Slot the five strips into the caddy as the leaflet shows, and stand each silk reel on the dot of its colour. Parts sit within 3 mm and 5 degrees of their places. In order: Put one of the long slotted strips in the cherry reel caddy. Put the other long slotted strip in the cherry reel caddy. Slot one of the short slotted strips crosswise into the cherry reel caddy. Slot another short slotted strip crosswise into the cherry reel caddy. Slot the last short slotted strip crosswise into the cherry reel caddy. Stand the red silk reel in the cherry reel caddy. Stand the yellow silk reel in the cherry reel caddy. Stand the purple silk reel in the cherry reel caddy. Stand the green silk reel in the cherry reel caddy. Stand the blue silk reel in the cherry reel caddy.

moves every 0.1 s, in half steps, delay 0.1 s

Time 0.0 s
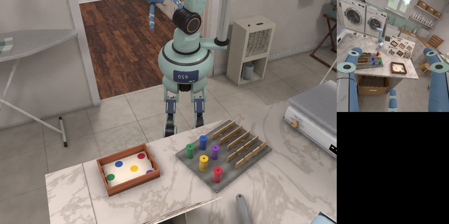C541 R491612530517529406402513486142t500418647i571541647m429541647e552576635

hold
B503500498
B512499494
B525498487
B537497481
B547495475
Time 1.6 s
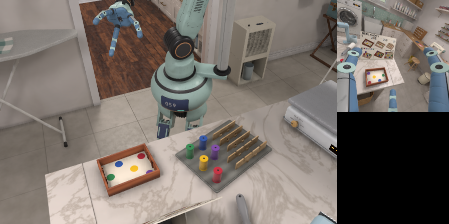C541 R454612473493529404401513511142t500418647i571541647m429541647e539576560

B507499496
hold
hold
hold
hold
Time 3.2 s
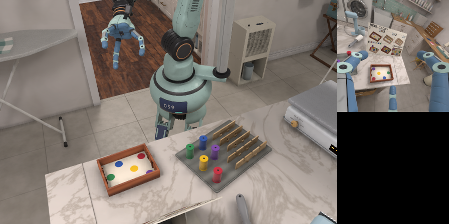C541 R461624464506543410401510498116t500433647i557533647m443533647e530573562

R557560461521470509500t500507500i490494500m510494500
R557558465520470510500t500508500i490494500m510494500
R558556467518470512500t500508500i490494500m510494500
R560552470516470514500t500508500i490494500m510494500
R561550472516470514500t500508500i490494500m510494500
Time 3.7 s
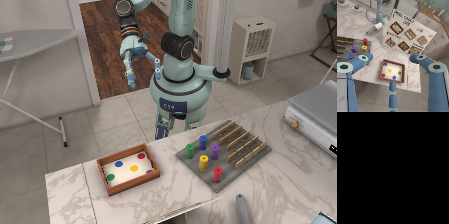C541 R479643453525562426405503470083t500445647i540523647m460523647e515571559

R565548473514470513500t500509500i489494500m511494500
R565546475511468515500t500511500i489494500m511494500
R564544479511468515500t500512500i489494500m511494500
R563542481509468514500t500512500i489494500m511494500
R565538481507468516500t500512500i495497500m505497500
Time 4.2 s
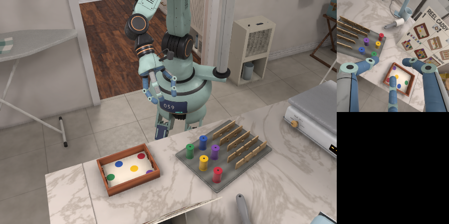C541 R497656446535575443418495444049t500460647i525515647m475515647e507571552

R565538483507468516500t500512500i495497500m505497500
R566536486505468515500t500512500
R566534486503466515500t500507497i488493495m512493495
R568534490503466515500t500504500i499499500m501499500
R568534490503468515500t500508497i490494495m510494495
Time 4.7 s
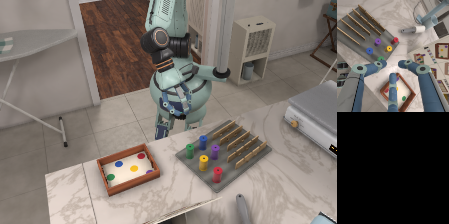C541 R515667442538583458440487421022t500477645i515509645m485509645e505573542

R567530492501468515500t500516494i484491490m516491490
R567530494501466513500t500500501i504502501m496502501
R568528496499466512500
R568528498499466512500
R568526498499466514500
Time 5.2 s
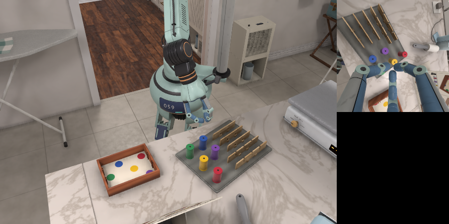C541 R534675441537588471470481406020t500480646i515508645m485508645e506575532

R567528500499466514500
R567528502499466512500i501501501m499501501
R565526504499466512500
R562526505499466512500
R560526507499468512500
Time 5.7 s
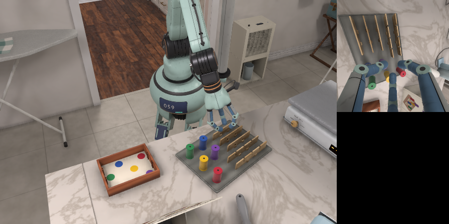C541 R551682441533593481501479402027t500479647i519511647m481511647e511578524

R558526506499466514500
R556526508499466514500
R549526509501468515500
R543526507501468516500
R536526504502468519500
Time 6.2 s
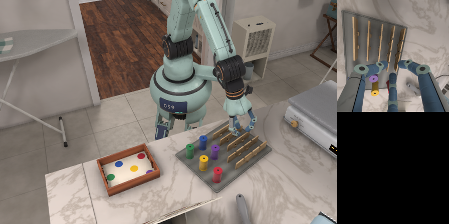C541 R567691444523597491537483409027t500479647i519511647m481511647e521583514

R528526504504472519500
R516524499506474520500
R505520497506478520500
R497514495504484517500
R495510497503492513500
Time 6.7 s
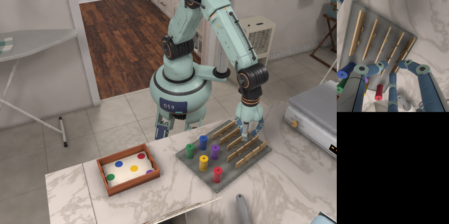C541 R572697444506600498561495421027t500479647i519511647m481511647e529589507

R497506497502496509500
R497502497
R496500499500498502500
R498500500
hold
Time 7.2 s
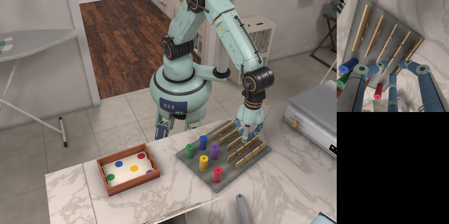C541 R571698443500600500564500423027t500479647i519511647m481511647e530590506

hold
R502512500
R504524501
R506540499502500500500
R508552500
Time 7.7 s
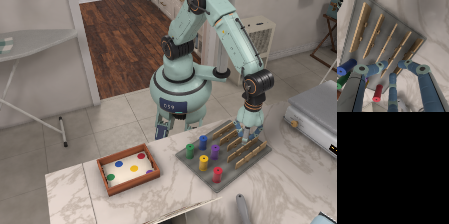C541 R571703443500600500563500423027t500479647i519511647m481511647e532592504

R504554499
R500546500
R498530502
R500516502
R500508502
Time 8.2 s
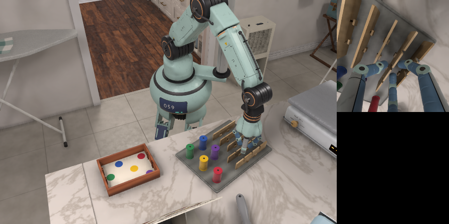C541 R572713444500600501563501423027t500479647i519511647m481511647e534597500

hold
hold
R500500500t500505500i495497500m505497500
hold
Rt500505500i495497500m505497500
Rt500505500i495497500m505497500
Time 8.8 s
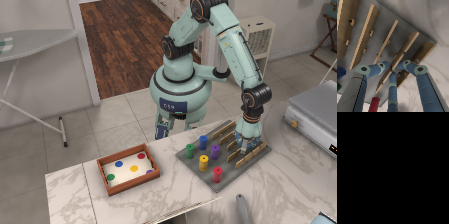C541 R572714444500600500563500423017t500483647i515508647m485508647e534597500

Rt500505500i495497500m505497500
Rt500505500i495497500m505497500
Rt500505500i494497499m505497499
Rt500500499i494497499m506497499
Rt500499499i494496499m501499499
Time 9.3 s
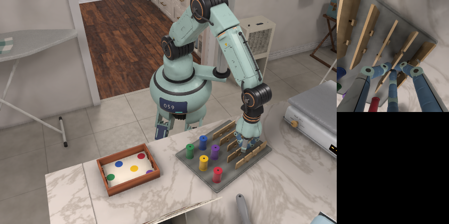C541 R572714444500600500563500423006t500489647i509506647m491506647e534597500

Rt500508496i493494495m508495495
Rt500522488i479487483m522486482
Rt500532479i467480466m534480467
R500498500t500533476i465479461m536479462
R500488500i466479462m535479463
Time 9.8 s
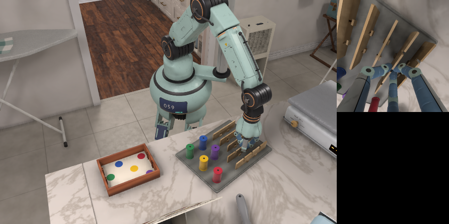C541 R572714444500600500563500423000t500491646i505504646m495504645e534597500

R498474500498500500500
R486456497495500497500i466478463
R469442493489502494500
R441440489480504488500
R419446485472504486500
